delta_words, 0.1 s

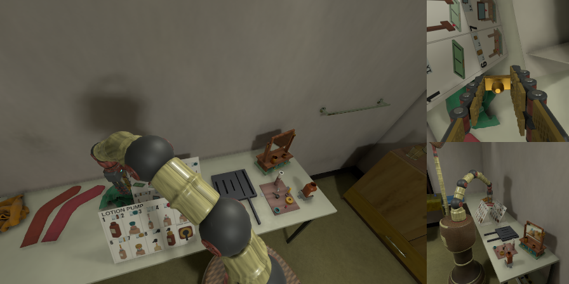R -448 768 465, 0 100 0, 4 0 -100, 34. Base. Head -33 43. Camera 1015, 0 68 73, 100 -1 0

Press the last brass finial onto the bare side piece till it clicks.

R right 57 up 10 away 23 cw 11 tipright 1 close 34 B500500500
